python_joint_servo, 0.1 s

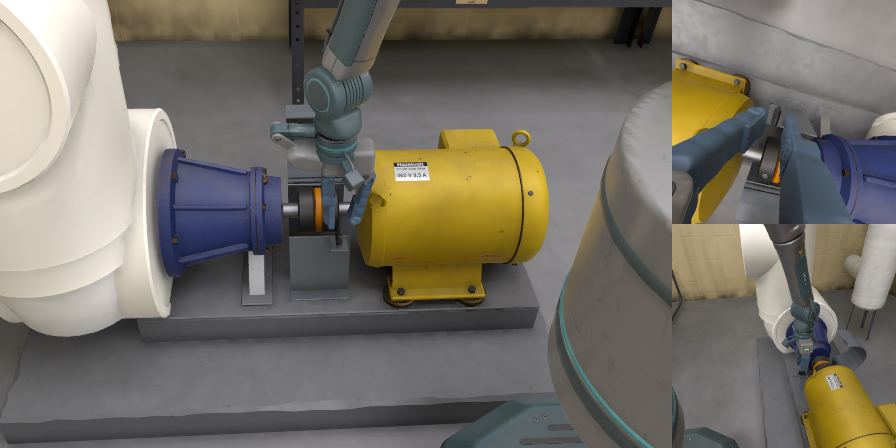R joints -38 89 69 0 21 37, 488 356 354, 0 0 -100, -2 100 0, 22. Torso joints 48. Camera -378 422 1095, 75 -6 -66, -5 -100 3
arm.servo_j([-0.662, 1.561, 1.208, -0.006, 0.372, 0.649])
arm.gripper.move(0.022)
torso.move(0.048)

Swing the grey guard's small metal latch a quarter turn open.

arm.servo_j([-0.658, 1.608, 1.163, -0.006, 0.371, 0.646])
